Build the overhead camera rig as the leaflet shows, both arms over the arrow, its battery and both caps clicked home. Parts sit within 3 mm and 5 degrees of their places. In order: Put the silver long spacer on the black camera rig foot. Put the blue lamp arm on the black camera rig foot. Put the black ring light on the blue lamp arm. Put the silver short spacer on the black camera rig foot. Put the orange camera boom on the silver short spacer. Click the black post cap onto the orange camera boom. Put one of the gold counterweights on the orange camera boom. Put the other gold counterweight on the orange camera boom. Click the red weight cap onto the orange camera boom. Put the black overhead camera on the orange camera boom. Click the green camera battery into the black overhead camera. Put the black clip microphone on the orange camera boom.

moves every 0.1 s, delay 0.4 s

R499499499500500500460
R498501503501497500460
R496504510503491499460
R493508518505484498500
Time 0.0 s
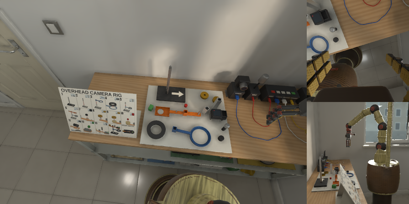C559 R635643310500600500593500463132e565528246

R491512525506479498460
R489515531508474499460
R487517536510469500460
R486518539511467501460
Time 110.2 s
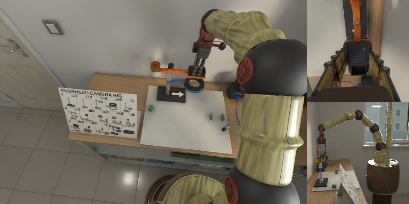C559 R557653397501600503512496599056e552548296

hold
hold
R501499499500500501516
R501499499
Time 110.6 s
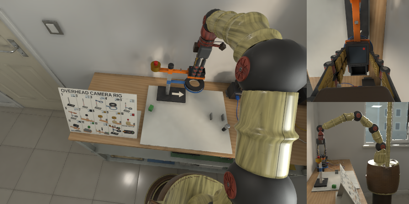C559 R558655398498600500511500599056e553549298

hold
hold
hold
hold
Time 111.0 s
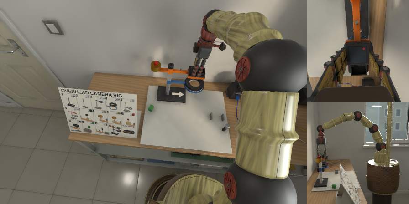C559 R558655398498600500511500599056e553550298

hold
hold
R501487498500500500480
R499476496
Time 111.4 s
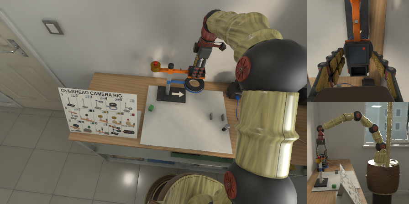C559 R558655398497600500511500599072e553550298

R489469488500502500500
R477473477500503500500
R465483467500505499500
R457497461499506499500
R452510462499507500500
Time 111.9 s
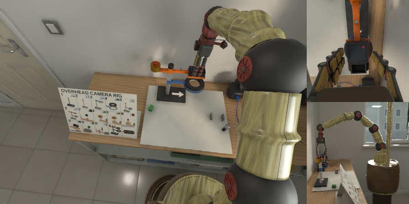C559 R557649397497600500511500599071e552546294

R452519467500507500500
R454530474499507500500
R456537481499507500500
R459544488500507500500
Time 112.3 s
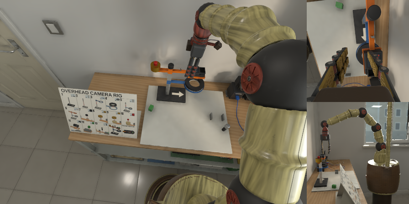C559 R544644386498600500518500598052e547540285

R462548493500507500500
R464550495500507501500
R465550497500506501500
R467548497500506501500
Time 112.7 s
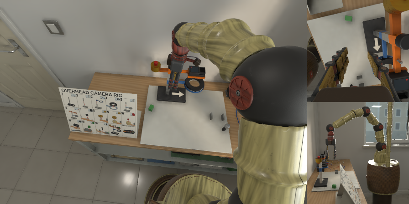C559 R522659375500600500529500596052e538541283

R469547497500506500500
R475542498501505500500
R481537498501503501500
R489530499501502501500
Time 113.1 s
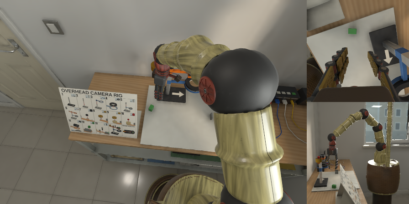C559 R506680373500600500539500592052e530550292

R495523499
R499514499
R500507499
hold
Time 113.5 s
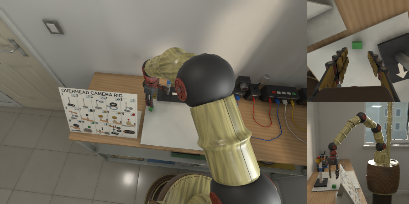C559 R497696372501600500544500590052e524557297

hold
hold
hold
R502506500
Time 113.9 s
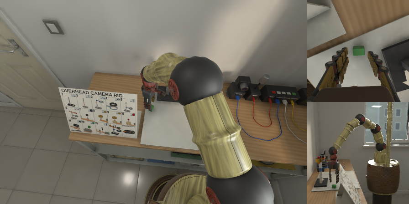C559 R495704372501600500545500589052e522561301

R502514500
R502518500
R501515500
R501510499
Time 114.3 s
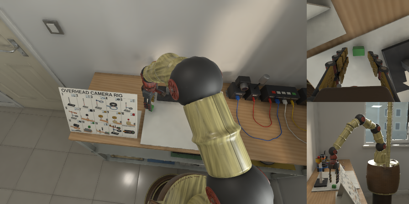C559 R495705373500600500545500589052e522562301

R501505498
hold
hold
hold
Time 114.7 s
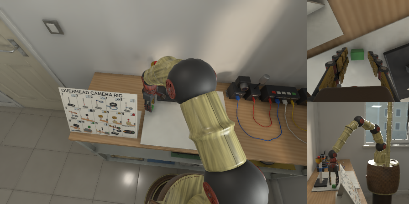C559 R496713373500600500545500589052e521566304

R500498498500500500471
hold
hold
R501498499
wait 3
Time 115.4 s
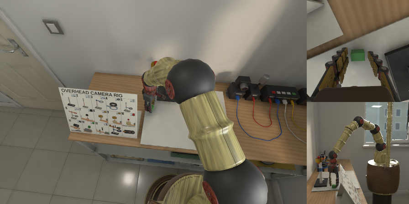C559 R496713373500600500545500589052e521567304

hold
hold
hold
R501493498
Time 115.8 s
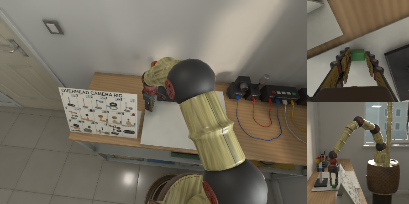C559 R496713373500600500545500589036e521567304

R501483498
R502470499
R506461499
R515455501500498500500
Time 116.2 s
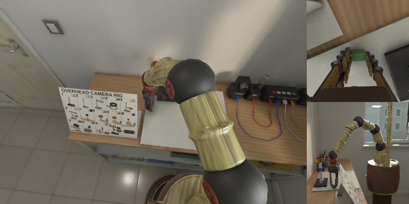C559 R496713373500600500545500589035e521566304

R527452502500496499500
R536450502500495498500
R540450503500495498500
R541451503500494498500
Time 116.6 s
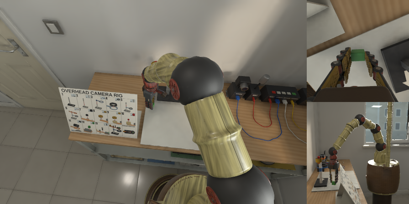C559 R497703372500600500545499589035e523560300

R542452503500494498500
R542452503500494498500
R542451502500494498500
R542451503500494497500
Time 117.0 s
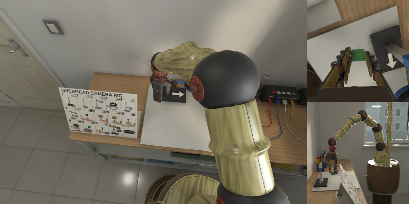C559 R512680374501600501538498592035e534547289

R542451503501494497500
R543455507501494498500
R545458512500494498500
R546466520500494498500
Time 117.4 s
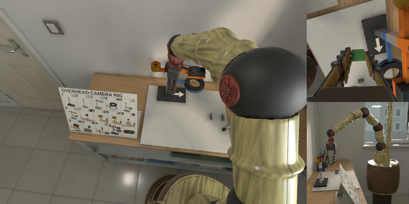C559 R530660376503600502530497595035e542540281

R544477528501494498500
R540488532501494498500
R533496530501495498500
R525503524501497498500
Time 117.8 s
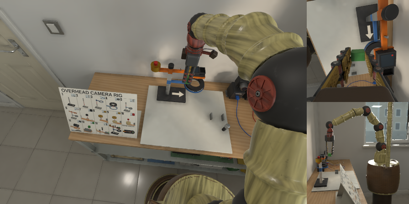C559 R548642381505600503521496598035e548537280

R517509516502498498500
R509510508
R504506502
R501502499
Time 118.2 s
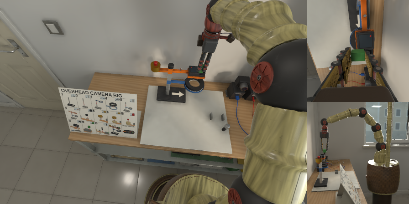C559 R563638393507600504513495599035e552542289

hold
hold
hold
R500500499499499500500
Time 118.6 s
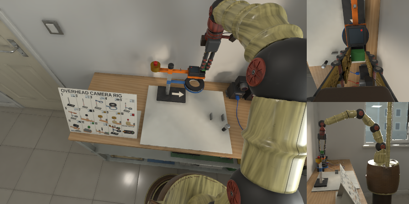C559 R566642397508599506512493599035e553544291

R499502499
R500506499
R502509498500500502500
R501507497500500503500
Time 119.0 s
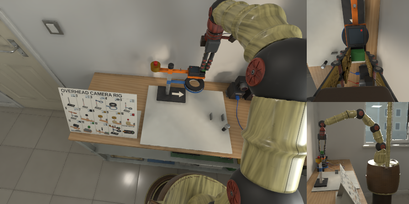C559 R566643397508600505511494599035e553544291

R500502496
R498500496
R498500496
R499500498499500502500
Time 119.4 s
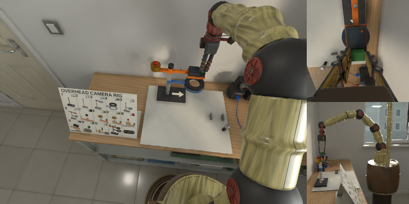C559 R566646397506600505511495599035e554545292

R500500499498500505500
R502502500497500506500
R503504501497499506500
R502506501498499505500
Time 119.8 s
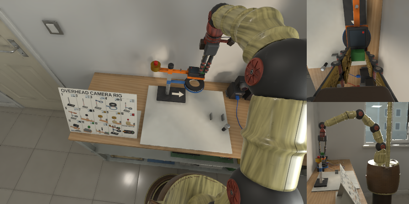C559 R566647396505600504511495599035e554545293

R502508500499500503500
R501508498
R500509498
hold
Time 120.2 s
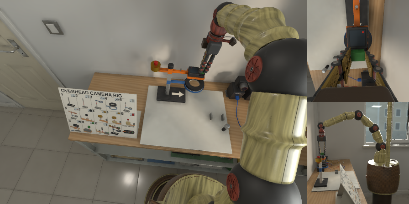C559 R566648397497600500510500599035e556548296

hold
hold
hold
R500499498500501499500
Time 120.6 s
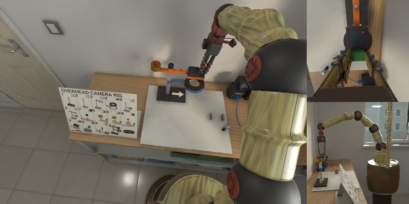C559 R567650398497600500511500599035e557549297

R500493498500501498500
R500490498500500497500
R501489498500500497500
R500492498
R500497498
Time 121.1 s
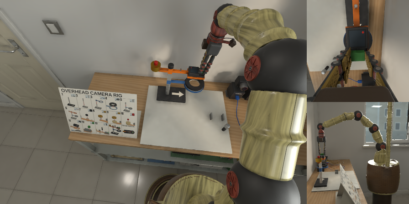C559 R566649397499600500511500599035e556548297

R500500498500500502500
R499502498
hold
hold
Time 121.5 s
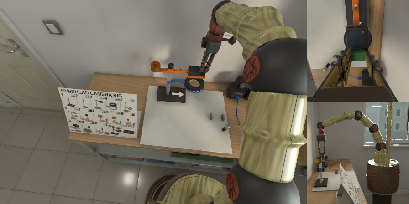C559 R566647397501600500511500599035e555547296

R500498499
hold
R500498499500500501517
hold
